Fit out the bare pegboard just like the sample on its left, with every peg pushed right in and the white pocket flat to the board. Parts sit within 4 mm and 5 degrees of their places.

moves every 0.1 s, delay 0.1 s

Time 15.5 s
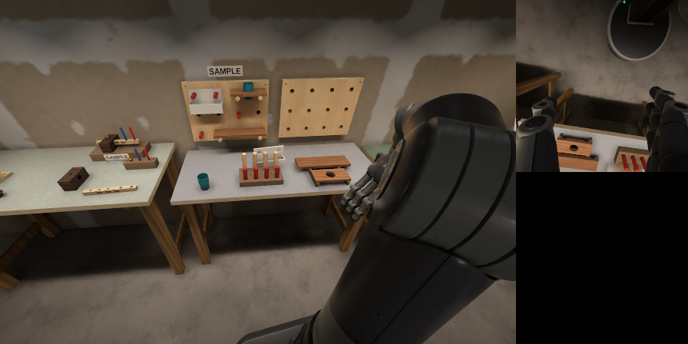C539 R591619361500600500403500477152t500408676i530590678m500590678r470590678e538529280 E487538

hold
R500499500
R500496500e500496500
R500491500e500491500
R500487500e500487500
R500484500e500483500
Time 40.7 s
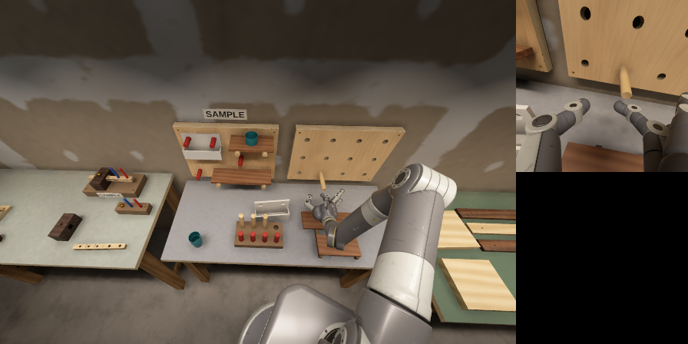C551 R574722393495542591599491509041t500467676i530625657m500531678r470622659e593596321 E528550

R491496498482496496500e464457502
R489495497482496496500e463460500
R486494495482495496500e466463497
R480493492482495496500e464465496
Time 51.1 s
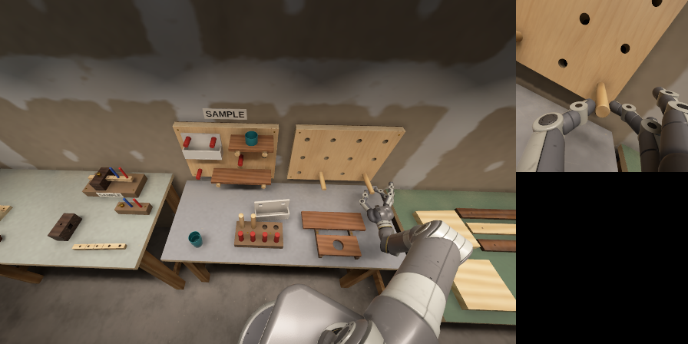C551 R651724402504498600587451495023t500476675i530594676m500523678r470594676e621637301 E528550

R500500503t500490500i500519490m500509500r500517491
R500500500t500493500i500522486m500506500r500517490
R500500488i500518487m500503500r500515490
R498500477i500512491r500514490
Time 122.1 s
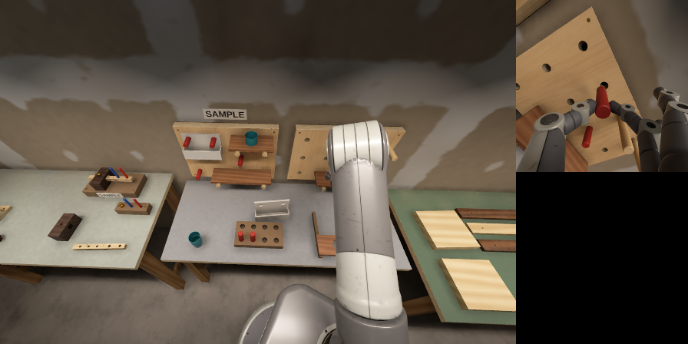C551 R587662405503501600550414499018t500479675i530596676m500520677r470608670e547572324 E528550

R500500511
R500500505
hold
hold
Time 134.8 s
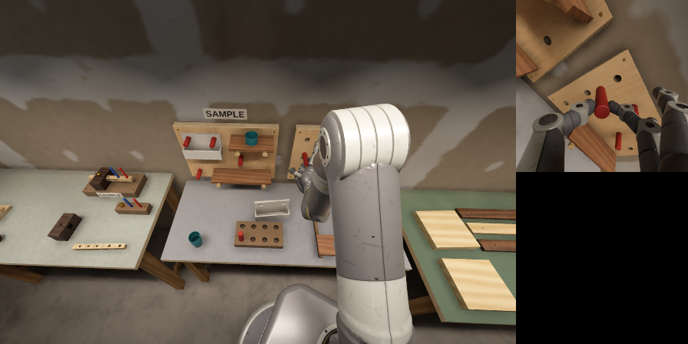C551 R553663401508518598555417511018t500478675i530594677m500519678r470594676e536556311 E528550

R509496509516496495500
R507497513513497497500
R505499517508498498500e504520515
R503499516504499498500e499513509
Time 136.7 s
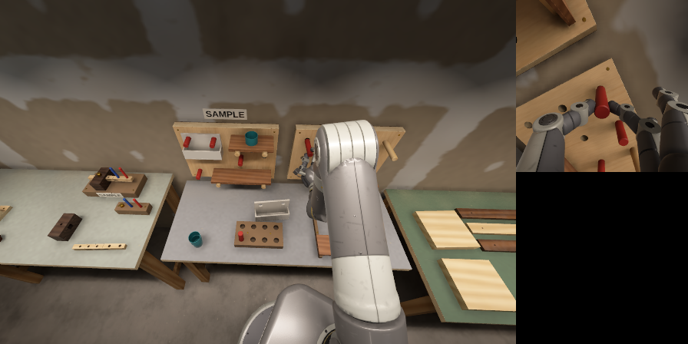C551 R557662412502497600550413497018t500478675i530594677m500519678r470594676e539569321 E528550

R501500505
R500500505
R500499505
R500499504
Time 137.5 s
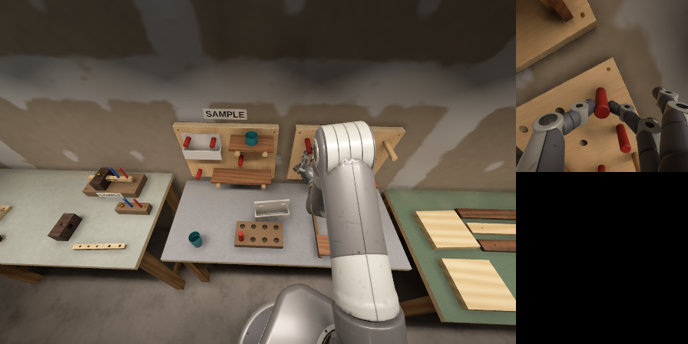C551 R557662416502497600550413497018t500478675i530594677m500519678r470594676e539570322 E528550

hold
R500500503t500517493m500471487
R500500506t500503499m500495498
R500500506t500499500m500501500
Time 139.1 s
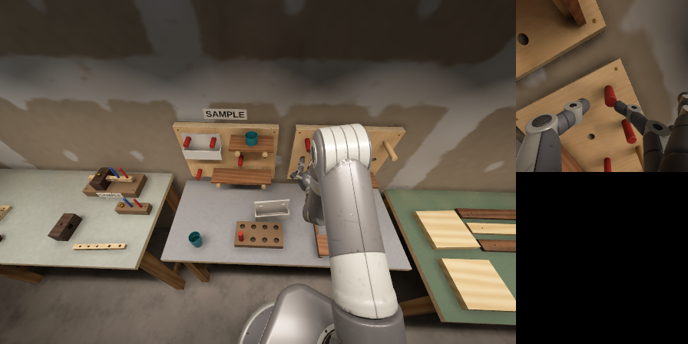C551 R553667412502497600550413496042t500466676i530624658m500531678r470624657e538573324 E528550

R499503515
R500501516
R500501517
R500502521
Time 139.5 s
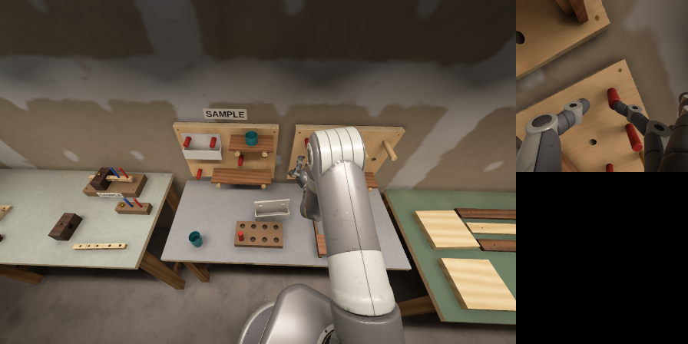C551 R553668418503496600549413495041t500466676i530624657m500531675r470624657e538576327 E528550

R500503523
R499503523m500501506
hold
Rm500501508
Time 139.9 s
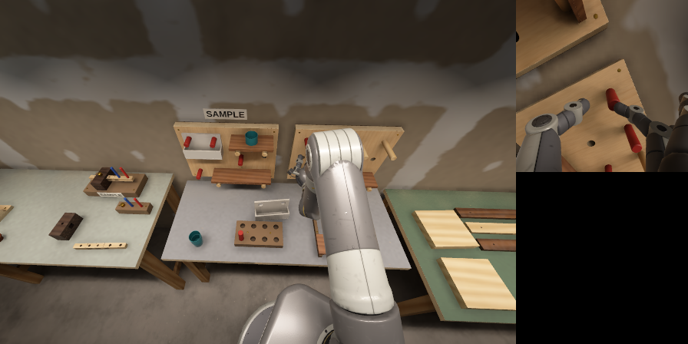C551 R553668419505494600549413493041t500466676i530624657m500531673r470624657e537577328 E528550

Rm500502509
R500503521m500502509
R500503517m500502509
R499502510
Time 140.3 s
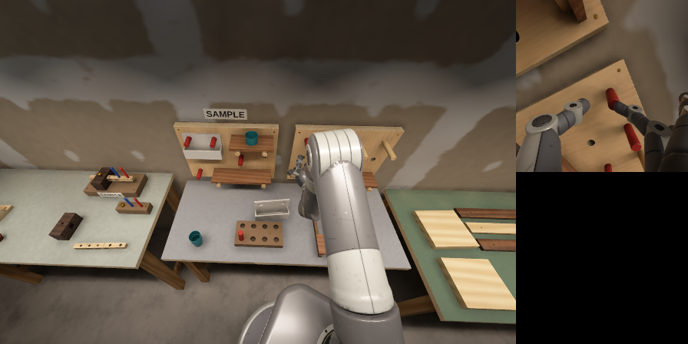C551 R553668418505494600549413492041t500466676i530624657m500531677r470624657e538577328 E528550

R499501500m500503507
R500500490
R500499485m500502502e499491495
R501498484m500499498
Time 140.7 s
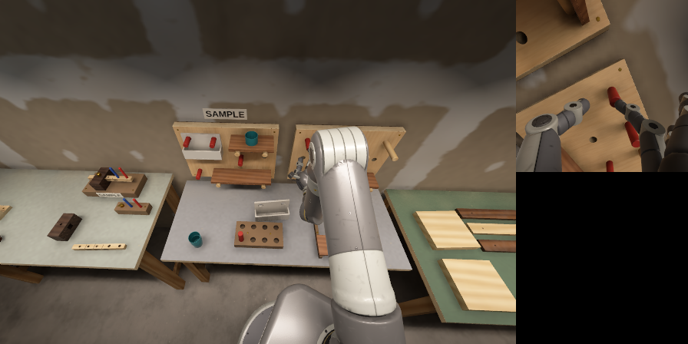C551 R553668411503497600550413495045t500466676i530624657m500534684r470624657e538574324 E528550

R500499490m500498495
R500501498
Rm500499497
Rm500500499
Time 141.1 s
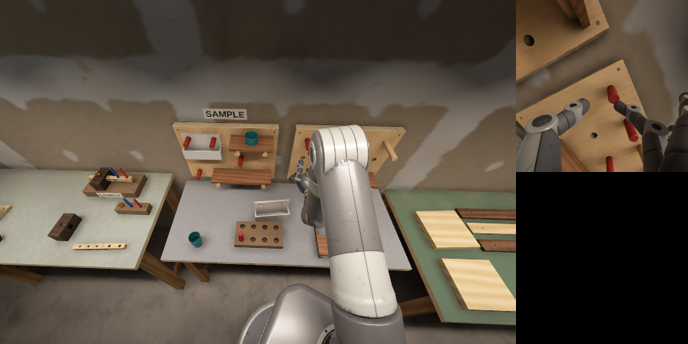C551 R552668409502497600550413496042t500466676i530624657m500531679r470624657e538573324 E528550

hold
hold
hold
R501500499
hold
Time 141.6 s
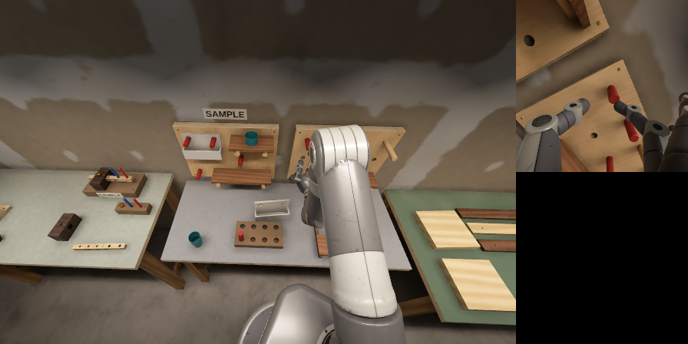C551 R553668409502497600550413497042t500466676i530624657m500531678r470624657e538573324 E528550

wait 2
Rt500497501i500499501m500503501r500499501
Rt500483505i500491508m500517504r500491508
Rt500462505i500479515m500532504r500479515
Rt500450500i500471518m500548500r500474517
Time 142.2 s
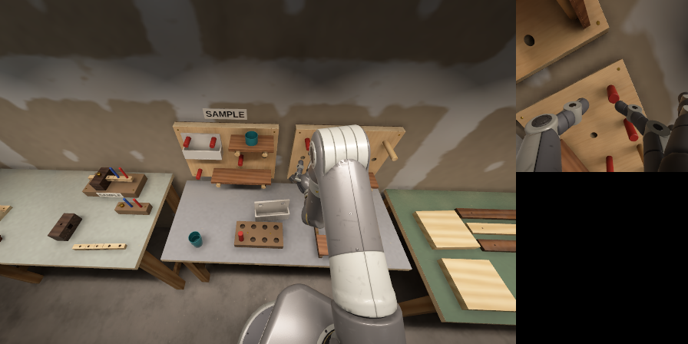C551 R553668409502497600550413497074t500451681i530615664m500548682r470615665e538573324 E528550

Rt500460496i500475513m500543495r500479512
Ri500485507m500527495r500485507
Rt500485495i500494503m500511497
hold
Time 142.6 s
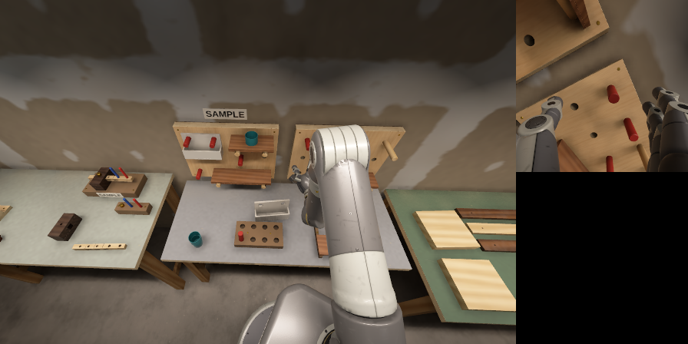C551 R553668409502497600550413497152t500413678i530592677m500589679r470593677e538573324 E528550

Rt500495499
R499501499499500500500t500507499i500491500m500492500r500491500
R498503498497499499500t500513500i500488500m500488500r500487500
R495506496494498498500i500489499m500489499r500489499
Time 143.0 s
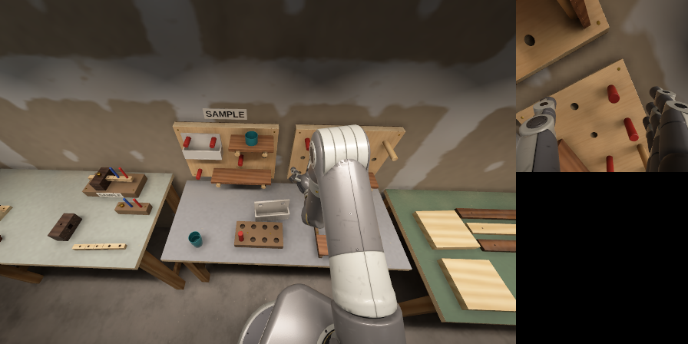C551 R552669408502499600549413499144t500415677i530582679m500582679r470582679e538573323 E528550

R491510494490497497500t500509499i500489500m500490500r500489500
R488513492487496496500t500508499i500488500m500489500r500488500
R487515490484495495500t500507500i500488500m500488500r500488500
R487516490483495494500t500506500i500489500m500489500r500488500
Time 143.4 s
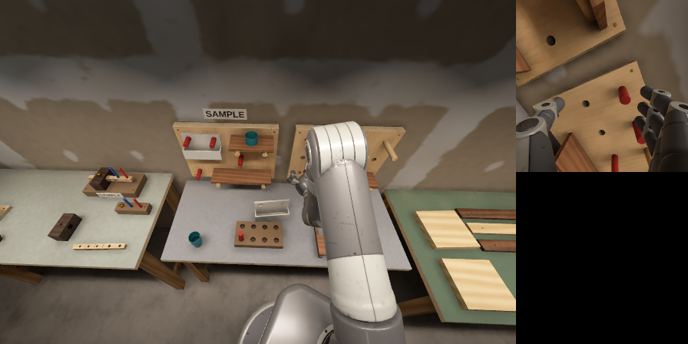C551 R547675405496518598543412518120t500425676i530568678m500568678r470568678e533567319 E528550

R487516490483495494500t500507500i500488500m500489500r500488500
R486516491483495495500t500508500i500488500m500489500r500488500
R486516491483495495500t500509500i500488500m500489500r500488500
R486516490483495495500t500510500i500495500m500489500r500495500
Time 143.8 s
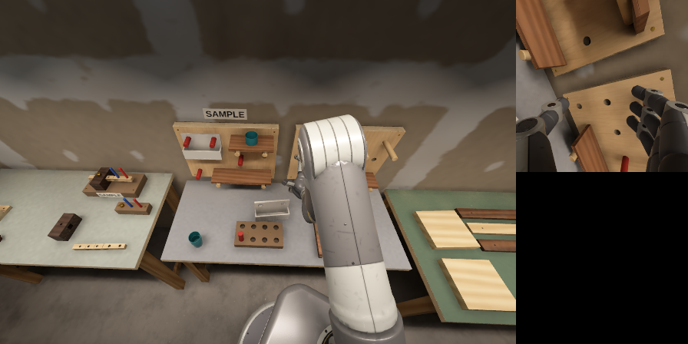C551 R541683400491543590533416543099t500433676i530553678m500555678r470553678e528560313 E528550

R486516490483495494500t500510500i500495500m500495500r500495500e489489487
R487516491483495494500t500511500i500496500m500496500e490491489
R486517491483495495500t500511499r500497500e495492491
R486517492483495495500t500501500m500497500r500498500e499494493
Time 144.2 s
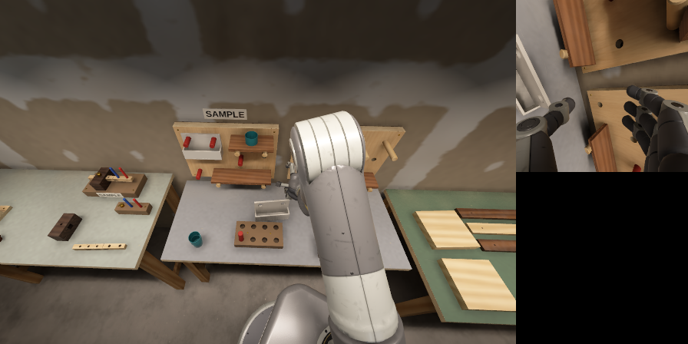C551 R536690397489562578523426563083t500443676i530549678m500549678r470549678e524556308 E528550

R486517492483495495500t500511499i500492499m500492499r500492499e503495496
R486517491483495495500t500501500i500499500m500499500r500499500e508496499
R486517491483495495500t500511499i500496500m500496500r500496500
R486517491483495495500t500501500i500504500m500503500r500503500
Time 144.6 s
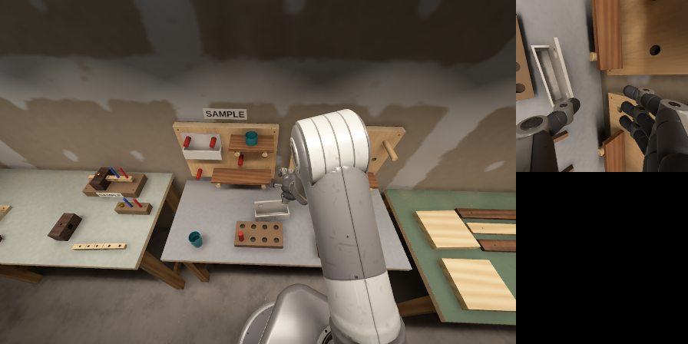C551 R529698392489580559512443581072t500450676i530545678m500545678r470545678e527555308 E528550

R487517492484495494500t500499500i500503500m500503500r500503500
R488516493484495494500t500497500
R487516492484495495500e548515518
R488516493484495496500e537521519
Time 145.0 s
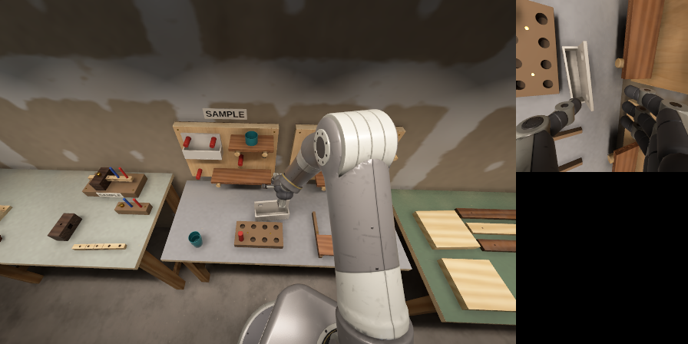C551 R522707388495594534500466594073t500451676i530547678m500547678r470547678e543559314 E528550

R487519493484495496500e523526520
R488520495487496496500e511527519
R491521498491497498500e504525517
R495519501494498499500
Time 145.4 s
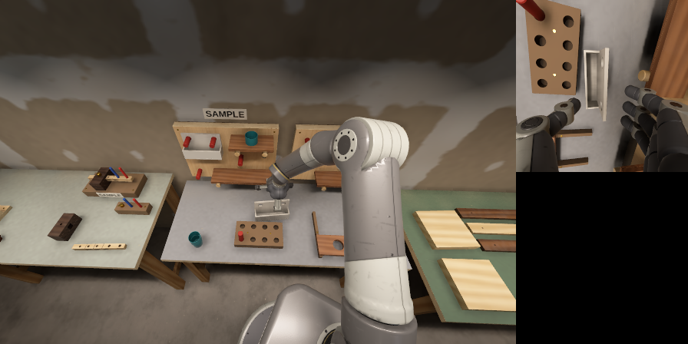C551 R518714386498599516493484598074t500450676i530547678m500547678r470547678e549570322 E528550

R498514502
R500508502
R501503501
hold
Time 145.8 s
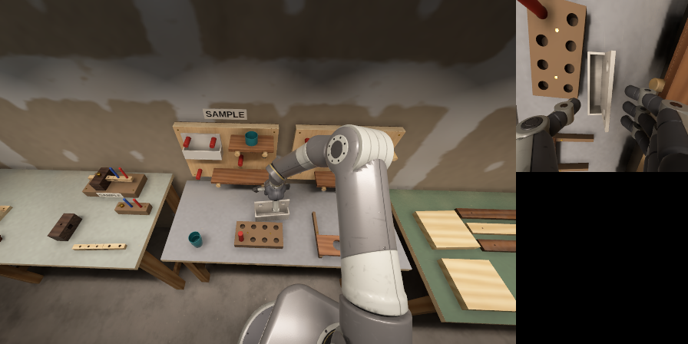C551 R517720386499599512492488599074t500450676i530547678m500547678r470547678e549574325 E528550

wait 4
R500500500
hold
hold
R500505500
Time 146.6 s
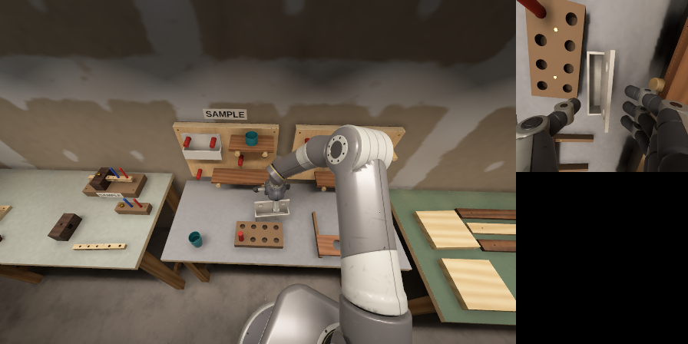C551 R517720387499599513492487599074t500450676i530547678m500547678r470547678e549574325 E528550

R500512499
R500522499
R500528499499500499500
R500531499
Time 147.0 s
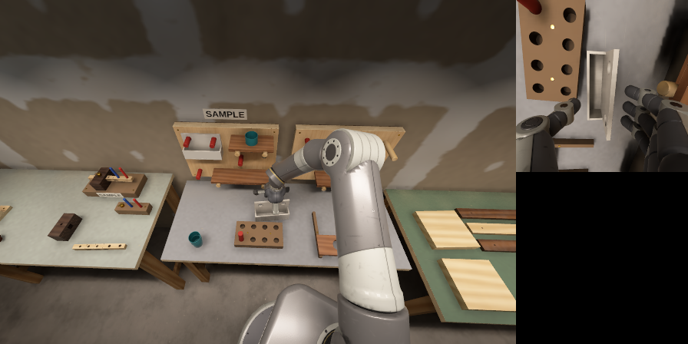C551 R517729386499599512492488599074t500450676i530547678m500547678r470547678e547581328 E528550

R500530500
R501523500
R501514500
R500507499
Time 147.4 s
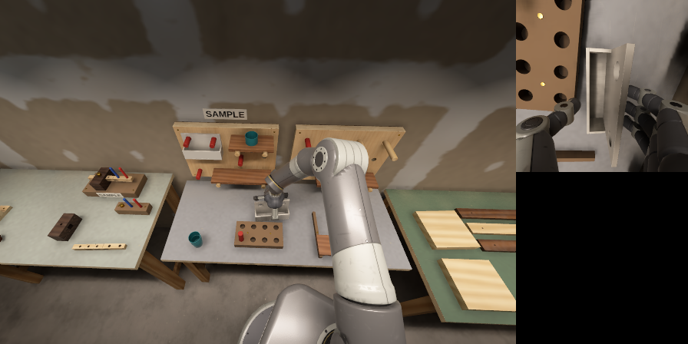C551 R517740386500599511492489599074t500450676i530547678m500547678r470547678e545588331 E528550

hold
hold
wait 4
R500499501
hold
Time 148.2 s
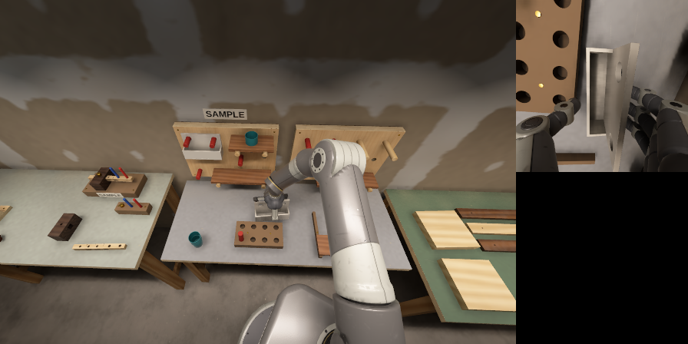C551 R517740386500599512492488599074t500450676i530547678m500547678r470547678e544589331 E528550

hold
hold
R500506500t500508500i500492500m500492500r500492500
R500513500t500512500i500488500m500488500r500488500
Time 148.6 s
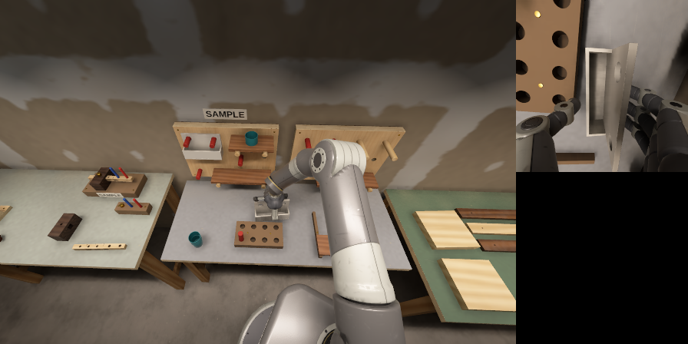C551 R517742387500599512492488599067t500454676i530543678m500543678r470544678e544590332 E528550

R500515500t500512500i500488500m500488500r500488500
R500513500t500512500i500489500m500489500r500489500
R500508500t500507499i500497500m500497500r500497500
R500503500t500516495i500494498m500493498r500494498
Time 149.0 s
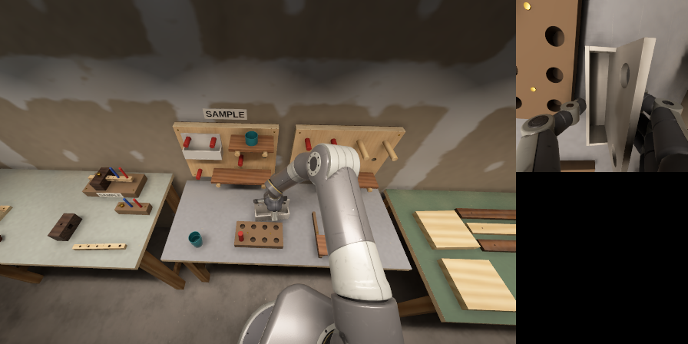C551 R517746387500599512492488599051t500461676i530535678m500535679r470535678e543594333 E528550

Rt500527491i500487496m500487496r500487496
Rt500529490i500485496m500485496r500485496
Rt500531490i500482496m500482496r500482496
Rt500530490
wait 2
R500496498
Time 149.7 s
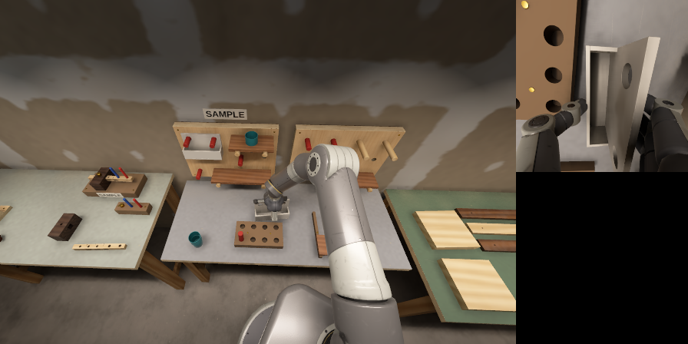C551 R517746387500599512492488599048t500464675i530535678m500535678r470535677e543594333 E528550

R500491496
R499482495
R500475493
R505468494
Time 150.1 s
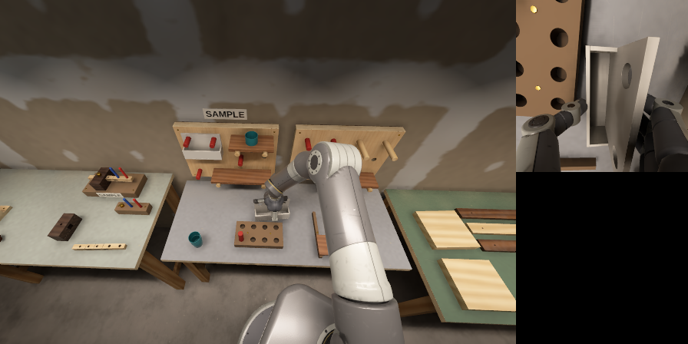C551 R517741385500599512492488599048t500464675i530535678m500535678r470535678e544587330 E528550

R511465495e516472488
R520463499500501500500e524473487
R528462503500502500500
R532460505
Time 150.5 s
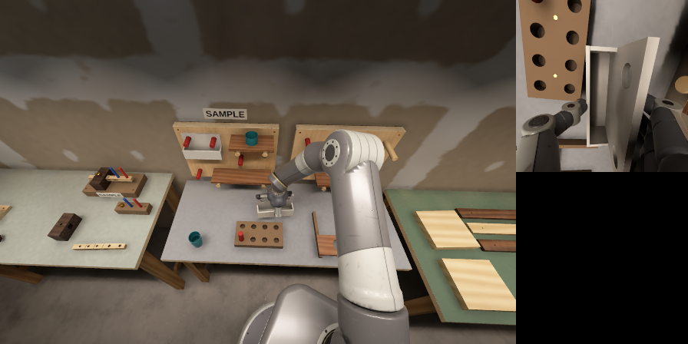C551 R524725384500599512492488599048t500464675i530535678m500535678r470535678e552574324 E528550

R534459506499502501500
R536460507
R536460507500502500500
R536460507500502500500
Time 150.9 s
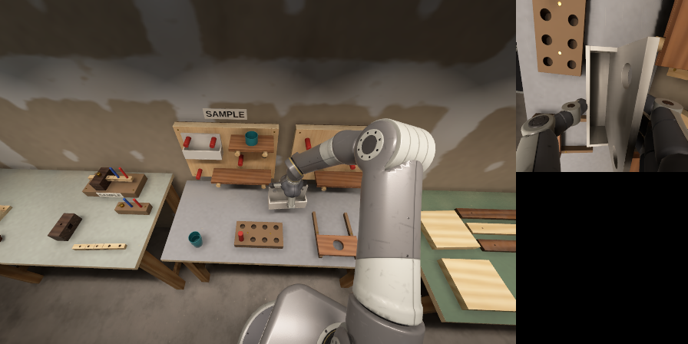C551 R539707386499599512495488599048t500464675i530535678m500535678r470535678e565564316 E528550

R535459507500502500500
R536459507500502500500
R535460508499502500500
R533462511499502500500
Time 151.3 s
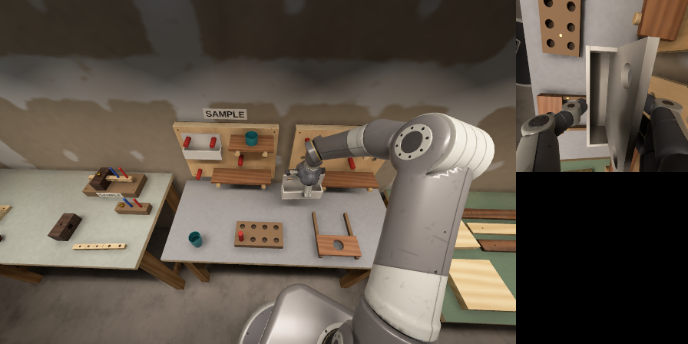C551 R555689390500599512498488599048t500464675i530535678m500535678r470535678e573556307 E528550

R531464515500503500500
R528469523500503500500
R523475530500502500500
R515484532500502499500
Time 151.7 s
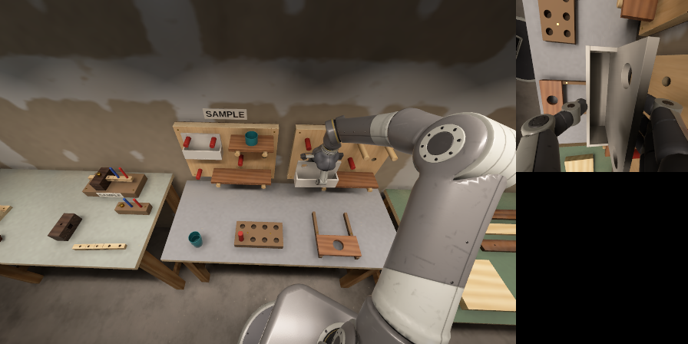C551 R569673400500599512502488599048t500464675i530534678m500535678r470535678e577557306 E528550

R509491529
R503496521
R502498512
R500499505
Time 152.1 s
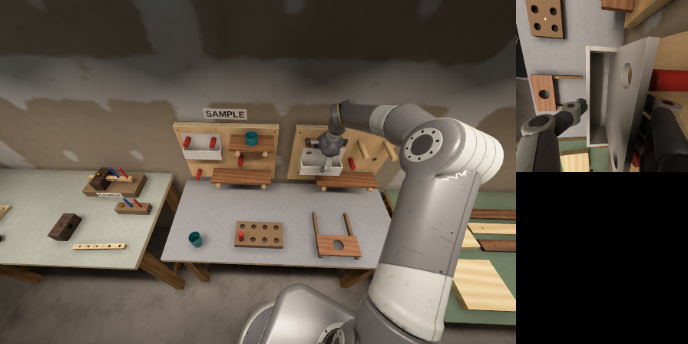C551 R572671409501599511503489599048t500464675i530534678m500535678r470535678e576562311 E528550

hold
R500499500
hold
hold
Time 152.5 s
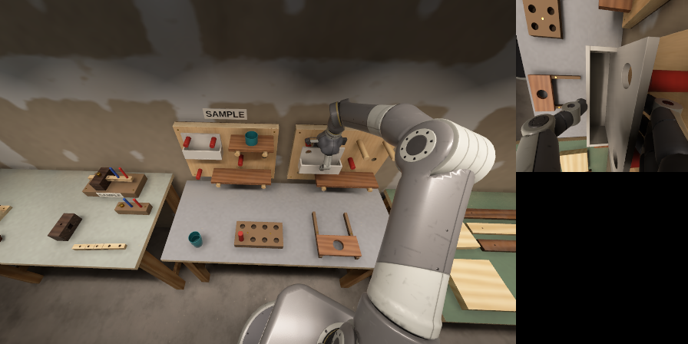C551 R572671410501599512503488599048t500464675i530534678m500535678r470535678e576562311 E528550

hold
hold
R500499501
R501500503499501501500
R502500504
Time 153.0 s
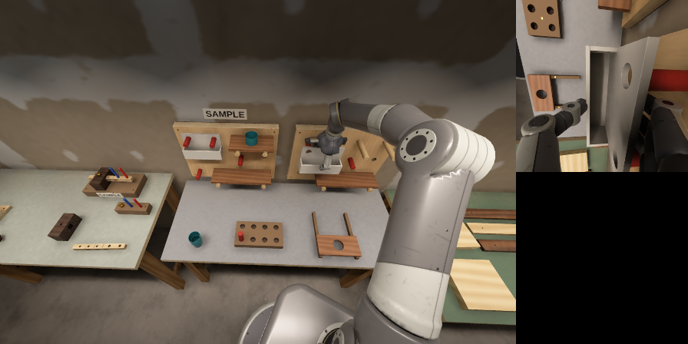C551 R572671411501599511504489599048t500464675i530534678m500535678r470535678e576563312 E528550

R501500505499500500500
R500498505
R500499505
R500499505
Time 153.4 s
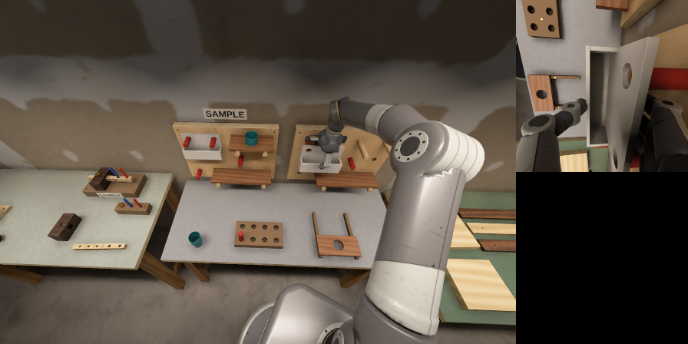C551 R572671413501599510504490599048t500464675i530534678m500535678r470535678e576566314 E528550

R500500505
R500499505
R500499505
R501500505
